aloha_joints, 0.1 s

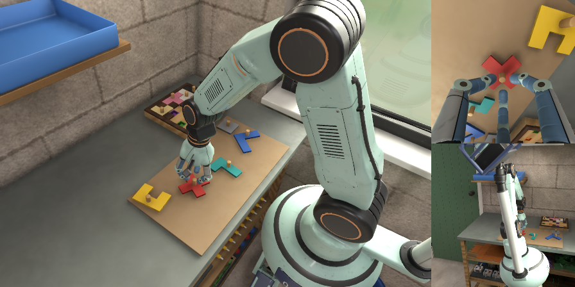R joints 93 20 128 22 31 -8, -46 -395 60, 0 -7 -100, -24 -97 6, 28, tips 0 -22 147, 19 11 147, -19 11 146. Torso joints 196. Base. Camera 430 -88 737, -64 -33 -69, -51 86 7
[1.630, 0.344, 2.233, 0.376, 0.540, -0.133, 0.20, 0.000, -0.022, 0.147, 0.019, 0.011, 0.147, -0.019, 0.011, 0.146, 0.196, 0.000, 0.000, 0.000]

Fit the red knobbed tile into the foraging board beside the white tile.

[1.628, 0.360, 2.240, 0.395, 0.515, -0.147, 0.20, 0.000, -0.022, 0.147, 0.019, 0.012, 0.147, -0.019, 0.012, 0.147, 0.196, 0.000, 0.000, 0.000]
